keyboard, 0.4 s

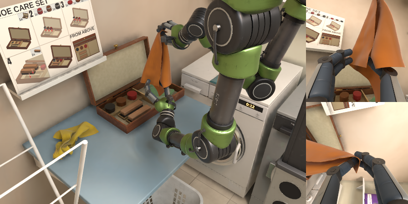R 34 458 1112, -54 13 83, -5 -99 13, 0, tips 0 -2 145, 12 3 148, -12 5 146. L -6 678 1082, -47 -55 69, 83 0 56, 22, tips 0 21 145, 12 -19 147, -12 -17 147. Base. Camera 1815, 0 59 81, 100 1 0

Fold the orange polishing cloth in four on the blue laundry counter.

L> x14 thumb 0 -4 0 index 0 5 0 middle 0 7 0
